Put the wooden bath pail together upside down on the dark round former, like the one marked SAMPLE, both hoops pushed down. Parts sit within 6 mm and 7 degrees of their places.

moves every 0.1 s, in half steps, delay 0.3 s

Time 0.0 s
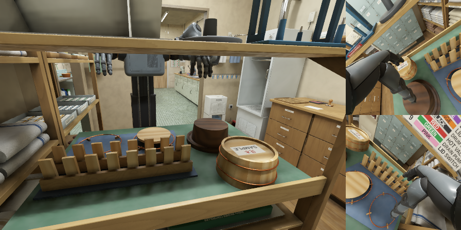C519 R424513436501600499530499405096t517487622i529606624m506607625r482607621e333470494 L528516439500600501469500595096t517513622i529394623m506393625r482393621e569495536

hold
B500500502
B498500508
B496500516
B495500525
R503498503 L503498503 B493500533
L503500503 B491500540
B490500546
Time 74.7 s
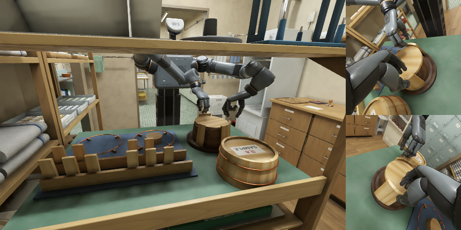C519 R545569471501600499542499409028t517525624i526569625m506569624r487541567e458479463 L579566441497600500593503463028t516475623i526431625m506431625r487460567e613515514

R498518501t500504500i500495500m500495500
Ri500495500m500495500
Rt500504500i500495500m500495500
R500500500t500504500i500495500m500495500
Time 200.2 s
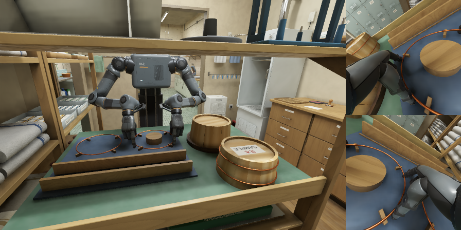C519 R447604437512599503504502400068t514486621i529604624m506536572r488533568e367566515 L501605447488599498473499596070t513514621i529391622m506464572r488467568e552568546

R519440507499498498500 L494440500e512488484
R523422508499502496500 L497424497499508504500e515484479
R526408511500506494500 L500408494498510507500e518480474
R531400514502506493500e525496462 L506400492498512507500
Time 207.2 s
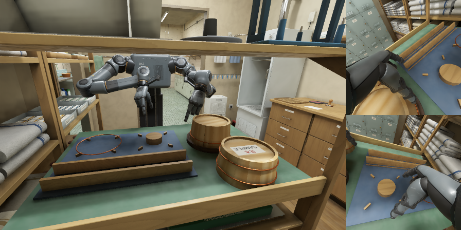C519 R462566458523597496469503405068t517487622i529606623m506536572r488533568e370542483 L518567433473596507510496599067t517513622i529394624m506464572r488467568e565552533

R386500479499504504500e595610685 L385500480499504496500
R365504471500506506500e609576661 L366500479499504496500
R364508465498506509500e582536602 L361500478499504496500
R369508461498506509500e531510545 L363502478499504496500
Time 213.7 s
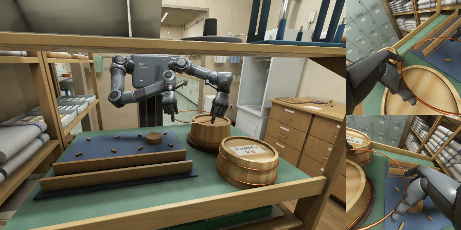C519 R501570444521598495470501405073t515483619i529607623m506536572r488533568e416555483 L552569435477597504509498600071t516516621i529393623m506464572r488467568e582530547

R568498523501494496500t508502502e550444484 L544506525502502501500
R552504517e535462492 L525512516
R534506511e524478497 L509514510501502502500
R521502507e515488500 L495510505
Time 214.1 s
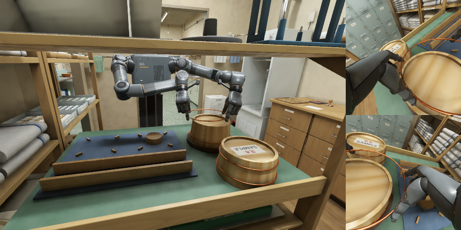C519 R522571450522597495472501404073t515482619i529607623m506536572r488533568e428542476 L572569443476597503507498600071t516516621i529393623m506464572r488467568e584525555

hold
R511496503
hold
R511498501 L484504500
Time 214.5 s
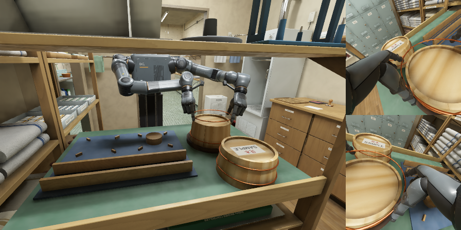C519 R528572452523597495473502404073t516482620i529607623m506536572r488533568e433537475 L579571445475597504506498600071t516516621i529393623m506464572r488467568e584525556

R509504502500496500500 L482512501502504501500
R508508500501496502500 L481520499503504503500
R508510500502498501500 L481524497502502506500
R508512500502498501500 L481524499
R509512502 L482520501
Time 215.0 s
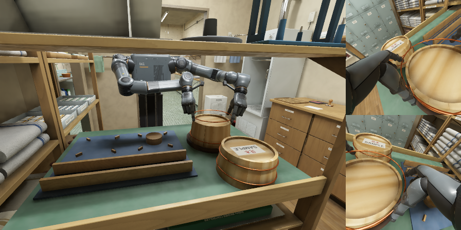C519 R528573452523597496473502404073t516482619i529607623m506536572r488533568e433537475 L578572445475597504506497600071t516516621i529393623m506464572r488467568e584525556

R509510504 L482516501501504502500
R509510504 L482516501
R509510504 L484516500
R511510501 L484516500
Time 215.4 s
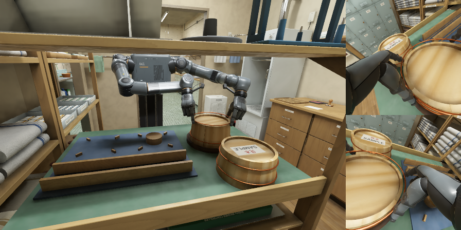C519 R527576452521598497473503404074t516482619i529607623m506536572r488533568e433537475 L578576444473596505506497600071t516516621i529393623m506464572r488467568e583528555

R511510501 L484516500
R511512503 L484518500
R509512504 L484518502
R509510504 L484516500
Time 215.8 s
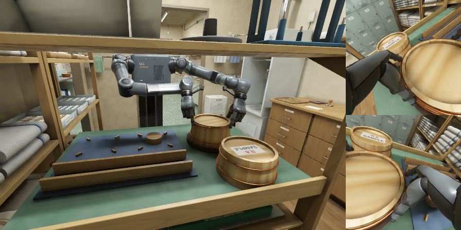C519 R527579452521598497473503404074t516482619i529607623m506536572r488533568e432539476 L578579444472596505507496600071t516516621i529393623m506464572r488467568e583529555

R509510502 L484514500
R509508502 L484512500
R509508502 L484512500
R509508502 L484512500
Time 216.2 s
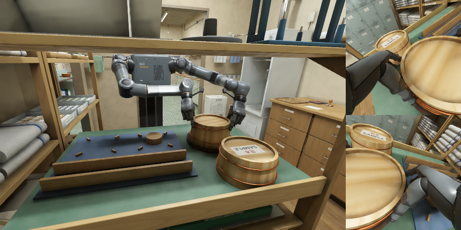C519 R527582452521598497473503404074t516482619i529608623m506536572r488533568e432540476 L578583444472596505507496600071t516516621i529393623m506464572r488467568e582531554

R509506502 L484512500
hold
R509498502 L484506500
hold
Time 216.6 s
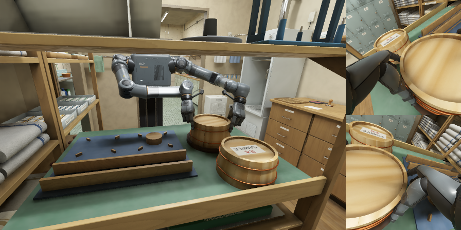C519 R527585452521598497473503404074t517481619i529608623m506536572r488533568e432541477 L578585444472596505507496600071t516516621i529393623m506464572r488467568e582531554

hold
R499496502 L494504500
R489494505e487496491 L503502497
R472488506t499503501 L521494494t501496502i500502501
R454480506t493503501 L540480493t498496501i500503501
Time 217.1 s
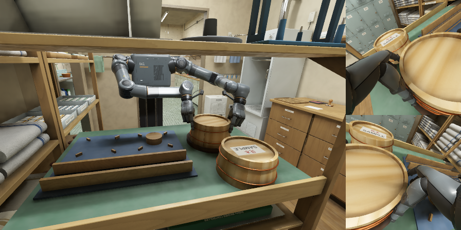C519 R527585452522598497473503404074t517481619i529608623m506536572r488533568e432541477 L578585444472596505507497600071t516516621i529393623m506464572r488467568e582532554

R436474509 L559470490t496497501
R427470512501500502500 L571464487t498499500i500499499
R423466513e432500486 L577462487i500498499
R425468513 L575464487t501500500i500499500
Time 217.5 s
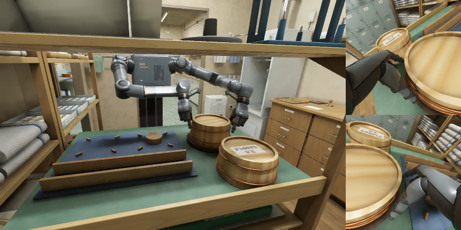C519 R522583453522597497474503403069t518485621i529604624m506536572r488533568e426541475 L583584443471596506508496600067t518513622i529396624m506464572r488467568e582532552

R434472510 L564470491i500503501
R448478508 L550476492i500502501
R471488506 L528486496i500499500
Li500499500
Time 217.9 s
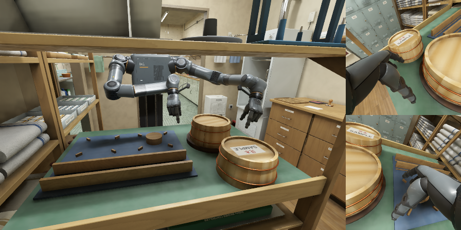C519 R506576456522597497474502403068t514485621i529604624m506536572r488533568e412542472 L599576441471596506508497600066t516512622i529395624m506464572r488467568e581529544

Li500497499
hold
hold
hold
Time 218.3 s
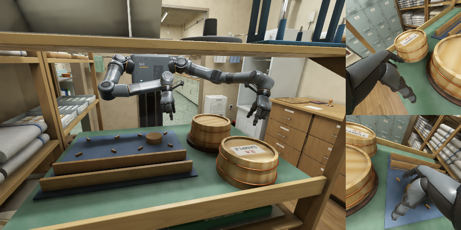C519 R499573457522598497474503403068t514485621i529604624m506536572r488533568e406542472 L605573440471596506508497600065t517512622i529396624m506464572r488467568e581527539

hold
L498498501
hold
L500498500
hold
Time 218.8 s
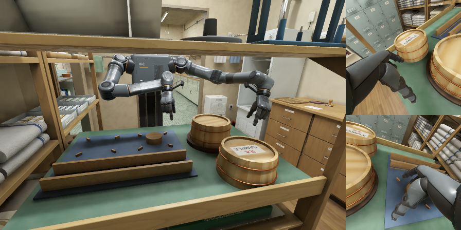C519 R499573457521598497474503403068t514485621i529604624m506536572r488533568e406542472 L605573440472596506508497600066t517512622i529394623m506464572r488467568e581527539

hold
hold
hold
hold
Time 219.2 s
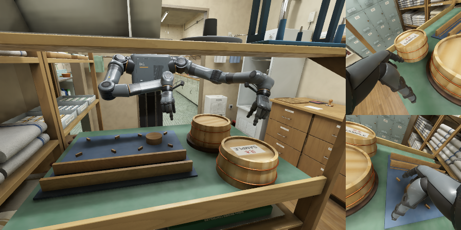C519 R499573457521598497474503403068t514485621i529604624m506536572r488533568e406542472 L605573440472596505508497600066t517512622i529394623m506464572r488467568e581527539

hold
hold
hold
hold
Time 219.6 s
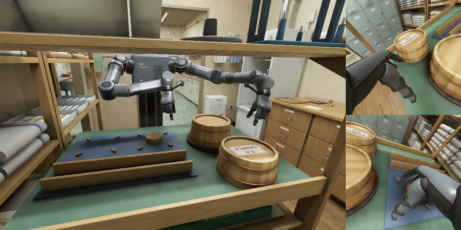C519 R499573457521598497474503403068t514485621i529604624m506536572r488533568e406542472 L605573440472596506508497600066t517512622i529394623m506464572r488467568e581527539

done
